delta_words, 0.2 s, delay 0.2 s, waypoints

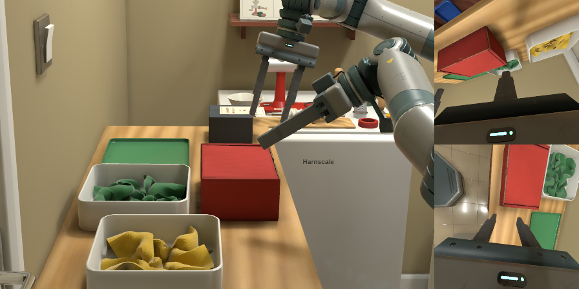R 117 402 1510, -25 95 -18, -97 -25 2, 58. L 93 378 1235, -81 57 14, -23 -9 -97, 0. Base. Camera 544, 0 30 95, 100 -1 0

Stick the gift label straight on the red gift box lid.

R right 27 down 8 away 154 tipaway 5 cw 3 tipleft 22 L left 87 up 38 away 50 tipnear 10 cw 26 tipright 22 open 1 B500499500
